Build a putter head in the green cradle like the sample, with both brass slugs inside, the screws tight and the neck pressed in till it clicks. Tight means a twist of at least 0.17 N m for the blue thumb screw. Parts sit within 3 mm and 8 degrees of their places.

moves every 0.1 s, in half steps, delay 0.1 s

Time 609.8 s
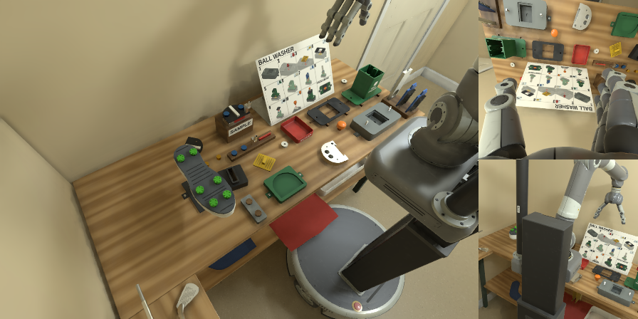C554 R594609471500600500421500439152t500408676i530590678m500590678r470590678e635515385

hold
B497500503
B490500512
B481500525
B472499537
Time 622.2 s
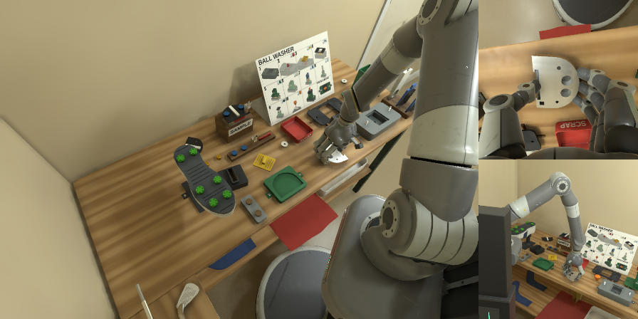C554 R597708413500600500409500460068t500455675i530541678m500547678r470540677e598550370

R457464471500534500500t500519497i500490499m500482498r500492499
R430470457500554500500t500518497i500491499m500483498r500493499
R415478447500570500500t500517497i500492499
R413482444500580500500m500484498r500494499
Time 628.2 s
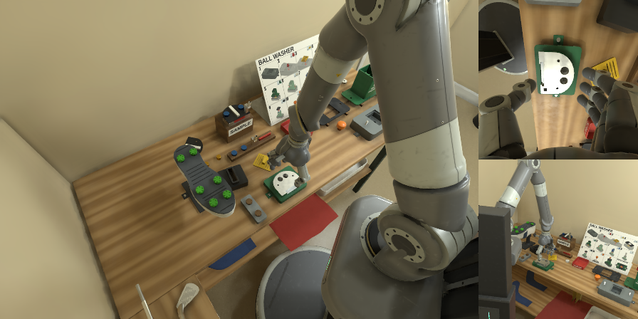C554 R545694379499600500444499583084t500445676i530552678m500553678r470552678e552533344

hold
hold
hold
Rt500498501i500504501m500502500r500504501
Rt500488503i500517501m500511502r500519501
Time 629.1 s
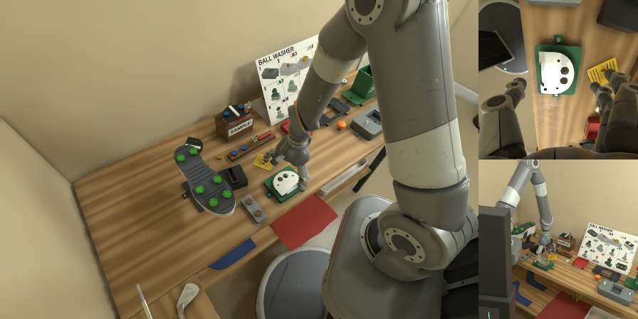C554 R545695379500600500444500583144t500416678i530608669m500583680r470608669e551533344

Ri500513491r500514489
Ri500508494r500509492
Rt500498499i500507494
R500490500t500507499i500505496m500492499r500504497
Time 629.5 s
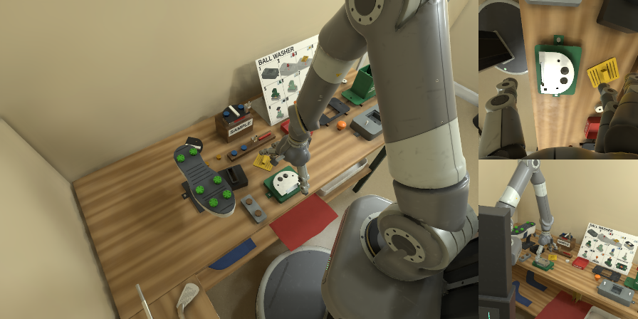C554 R545695379500600500444500583152t500408676i530622659m500590678r470623658e551533344

R500472500t500511500m500488500
R498448499t500511499m500489499
R497424501t500509499m500489499
R496402502t500507499m500489499
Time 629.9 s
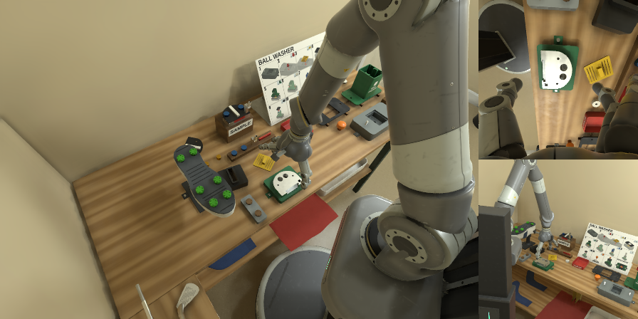C554 R545683379499600500444499583132t500421676i530625657m500576678r470625657e554526334

R493386503498502499500t500507500m500488500
R491378504499504497500t500507500m500487500
R489376507499504497500t500507500m500487501
R482378510498506499500t500508499m500487500
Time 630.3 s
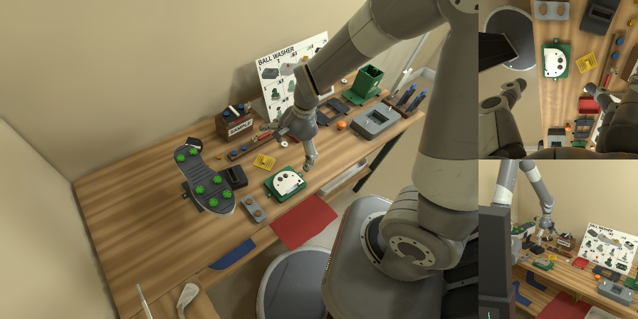C554 R543657380499600501446499584109t500428676i530625657m500560678r470625657e567516314

R475378513498506499500t500508500m500488500
R465382518498506499500t500509500m500488497
R451390526498508499500t500509500m500488491
R429410536497508498500t500510500m500487485
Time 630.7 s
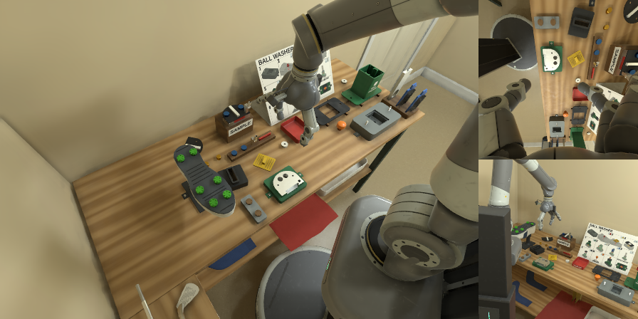C554 R535630384499600501451499587083t500438676i530625657m500544675r470625657e575514306

R408440546497506498500t500510500m500488486
R392470553498506499500t500510500m500489491
R387494557500506500500t500510498m500490496
R390516557500508500500t500512491
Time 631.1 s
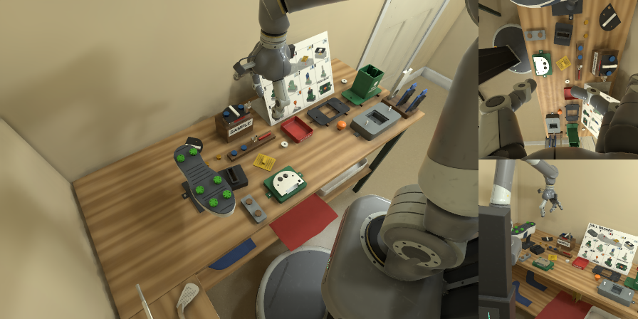C554 R514622395500600500455500589057t500449676i530625657m500529661r470625657e560518315

R391538555500508500500t500512486
R399560550502506501500t500511484
R412578544503506502500t500511489
R429594536502508504500t500508495
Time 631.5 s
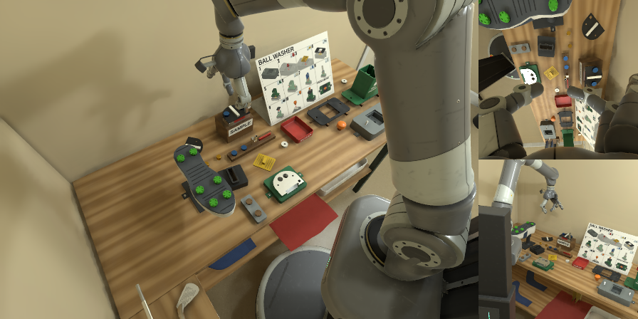C554 R492634406501600500460501592038t500465659i530625657m500526660r470625657e541529328

R445610527501506503500t500507499e435558540
R461620521501506503500t500502502
R470626514502506504500t500501500i500497502m500492497r500497502
R479626511503506502500t500503500i500499500m500499500r500500501
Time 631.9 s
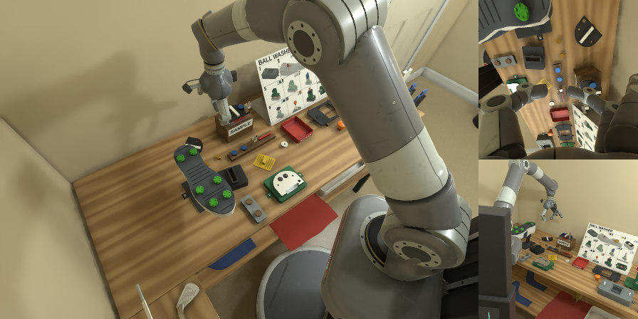C554 R482659410501600499465501594031t500470658i530624657m500524659r470624657e528543337

R486628508503506502500i500501499m500501501
R489628507r500502499
R492628505
R496620502m500501500
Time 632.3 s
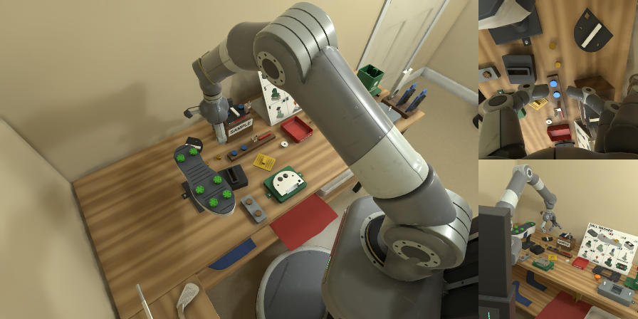C554 R479687412501600500467501595029t500472658i530625656m500525660r470625657e520558345

R497606501
R498584499
R500560500
R500534500
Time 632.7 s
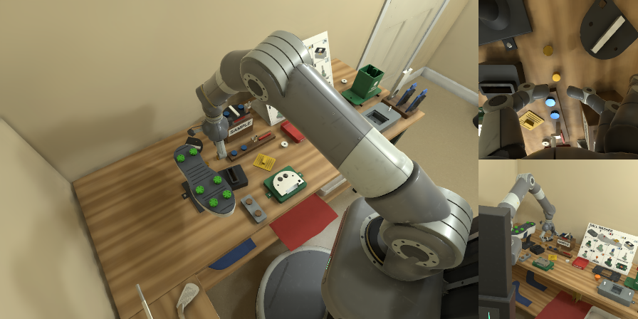C554 R479705412501600500467500594029t500473658i530625656m500525660r470625657e516569350

R501514498r500502498
hold
Rr500499500
Rr500499500
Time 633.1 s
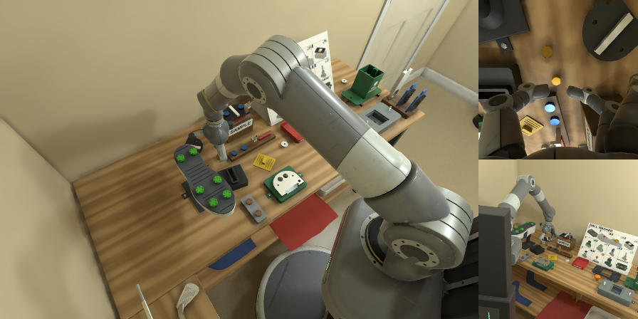C554 R479707412500600500467500594029t500473658i530625656m500525660r470625656e516570351

Rr500499501
hold
hold
R500506500
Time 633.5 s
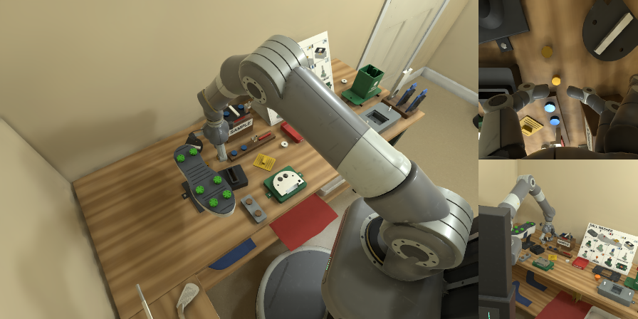C554 R479707412500600500467500594029t500473658i530625656m500525660r470625657e516570351

R499514497
R499522494
R498526496
R498522499
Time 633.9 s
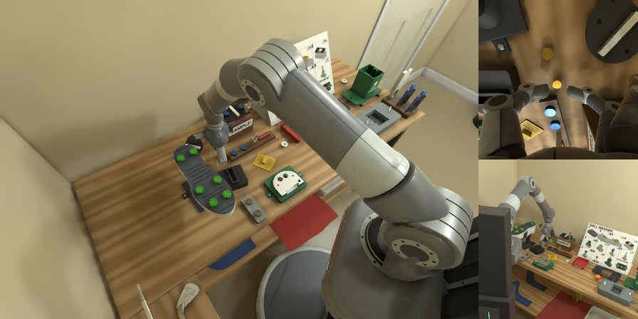C554 R479712411500600500467500594029t500473658i530625656m500525660r470625657e515572351

R502514501
R503508499
R500502500
hold
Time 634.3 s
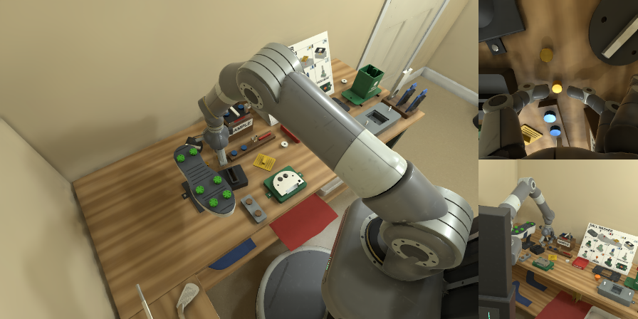C554 R479714411500600500467500595029t500473658i530625656m500525660r470625657e514574352

hold
Rt500504500m500496500
Rt500505500m500495500
Rm500495500
Rt500504500m500495500
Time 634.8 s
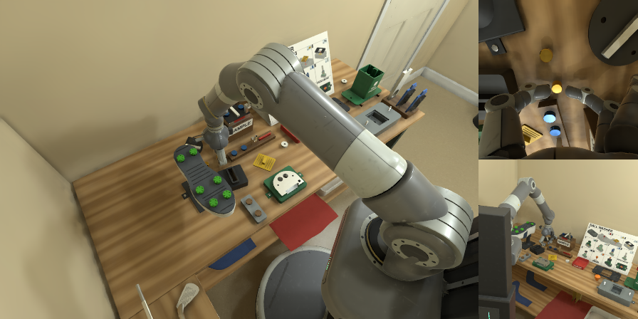C554 R479714411500600500467500595021t500477658i530625656m500521660r470625657e515574352

Rm500495500
Rt500503500m500495500
Rt500504500m500495500
Rt500504500m500495500
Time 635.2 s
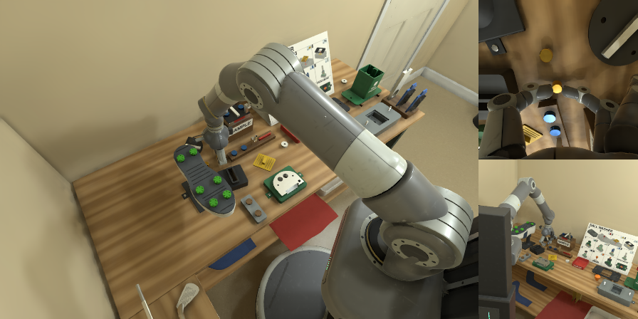C554 R479714411500600500467500595013t500479658i530625656m500515660r470625657e515574352

Rt500500499m500499499
Rt500501498i500497503m500496497r500498502
R500498500t500502498i500493506m500495497r500494505
R500484500t500504498i500493506m500494497r500493506
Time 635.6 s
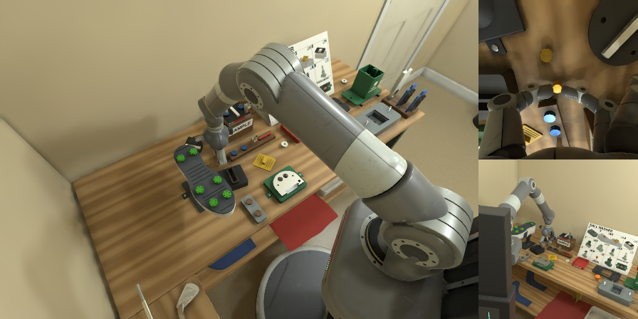C554 R479714411500600500467500595012t500479658i530623659m500515660r470623659e515574352

R500466500i500492506m500493497r500492506
R501442498t500505497i500492506r500492506
R501420498t500506497i500492506m500492496r500492506
R501398498i500492505r500492505
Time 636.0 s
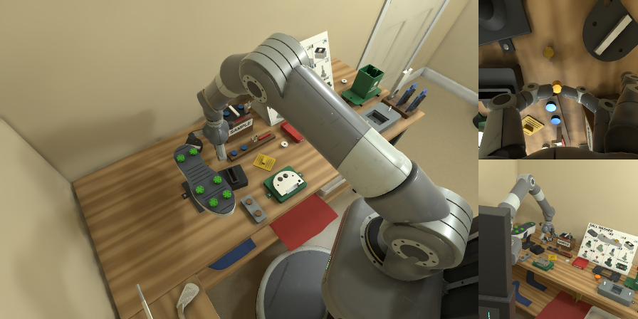C554 R479701411500600501467499595012t500479658i530613666m500515660r470613666e517565349

R507388497498502499500i500492505r500492505
R523388493498514499500i500492505r500492505
R544398482498526499500i500492505r500492505
R571422469498534499500i500492504r500493504
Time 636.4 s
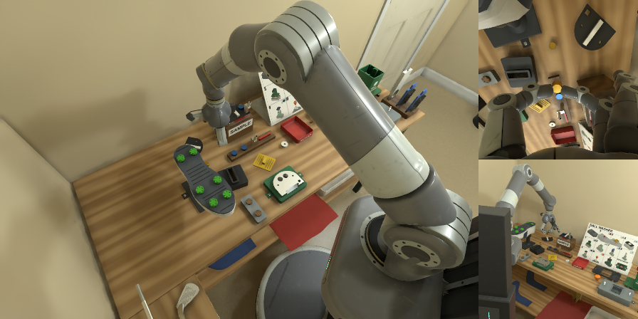C554 R484677409499600501477499597012t500479658i530603672m500515660r470603673e524548340

R594452462498540499500
R605482459498546499500i500496502
R607506456498548499500i500496502r500498501
R607526456498550499500
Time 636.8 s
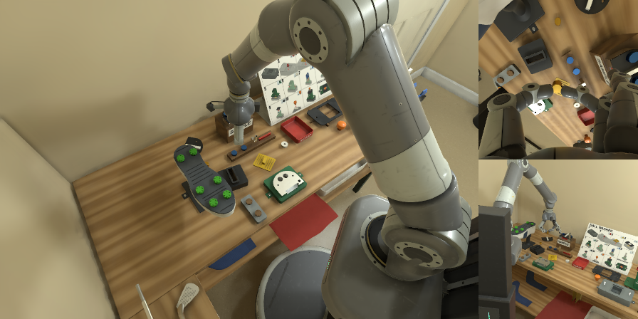C554 R506672400499600501511499599012t500479658i530597676m500515660r470599675e534536332

R603542458498550499500
R594556462498548499500
R590568464499548497500
R585574465499546497500
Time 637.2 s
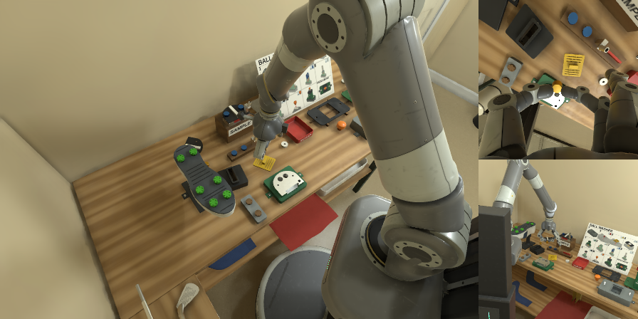C554 R528684391500600500548500588012t500479658i530595677m500515660r470598675e537535334

R581572468498542499500
R572564471500534500500e509522546
R558554475500526500500
R537540483500516500500
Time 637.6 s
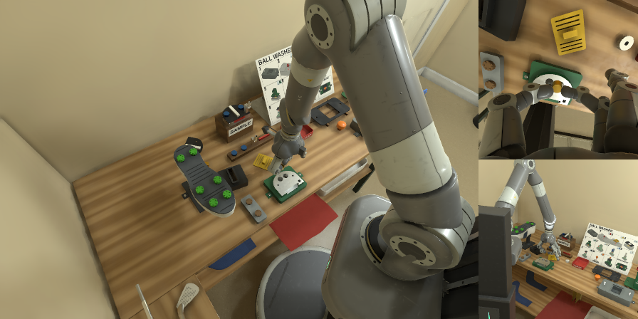C554 R544699385500600499570500571012t500479658i530595677m500515660r470598675e539540344

R518528494
R507516497
R499504497500500500500
hold
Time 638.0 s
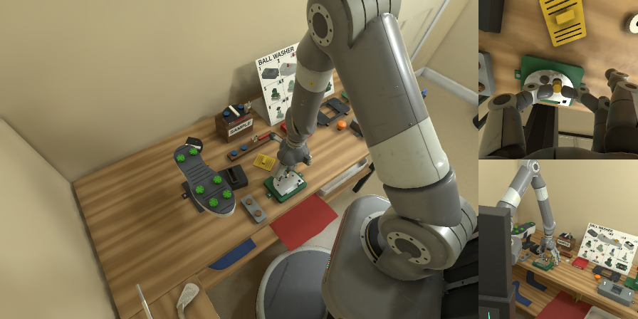C554 R546703384500600500572500569012t500479658i530595677m500515660r470598675e540542348

hold
hold
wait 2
R502502501
R502506501
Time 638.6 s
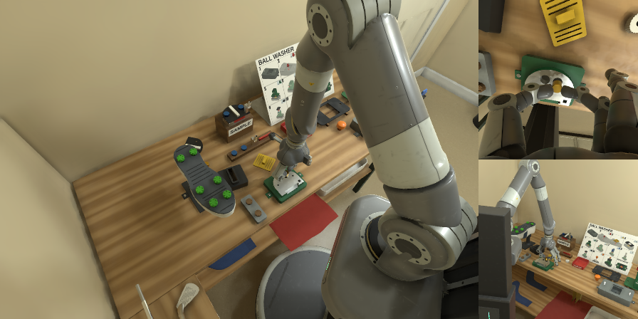C554 R546703384500600500572500569012t500479658i530595677m500515660r470598675e540542348

R500510500
R500512500
R500512500
R500510500
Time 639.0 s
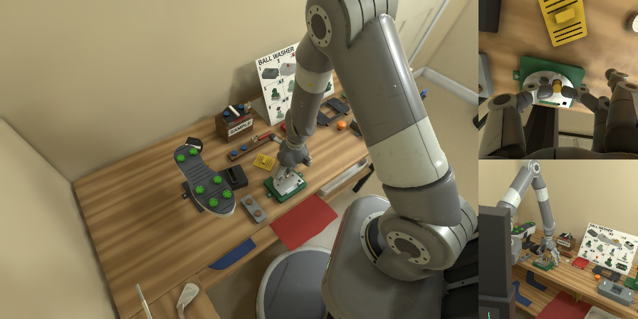C554 R546705384500600500572500569012t500479658i530595677m500515660r470598675e540543351

R500508500
R500508500
R500510500
R500508500
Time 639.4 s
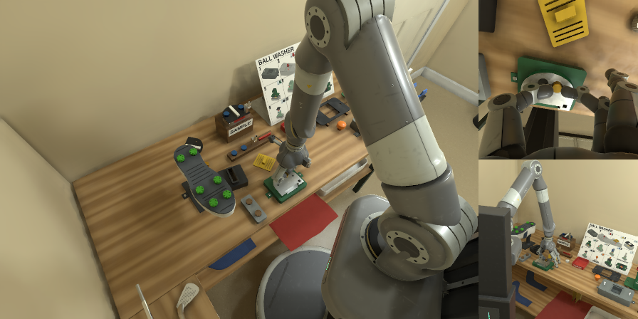C554 R546707384500600500572500569012t500479658i530595677m500515660r470598675e541545352

R500504500
hold
hold
Rt500503498m500495498
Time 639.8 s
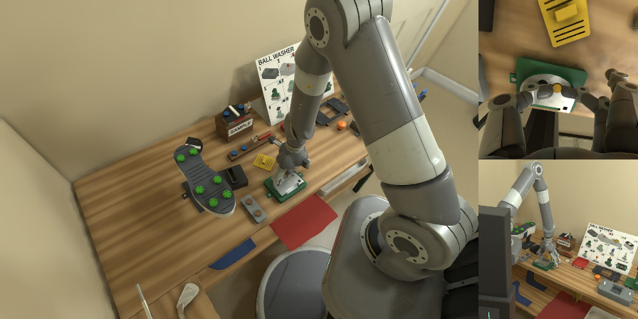C554 R546708384500600500572500569012t500479658i530595677m500515660r470598675e541545353

Rt500501500m500499500
Rt500499500m500501500
Rt500497500m500503500
Rt500495500m500504500
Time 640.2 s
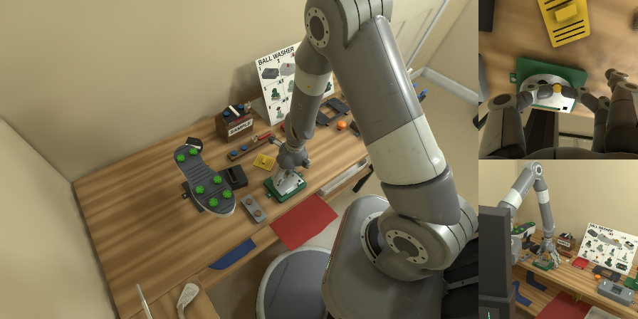C554 R546708384500600500572500569014t500479658i530595677m500516660r470598675e541545353

Rt500494500i500510495m500508500r500509495
Ri500517491r500516491
Ri500523486r500520487
Ri500519487r500516488
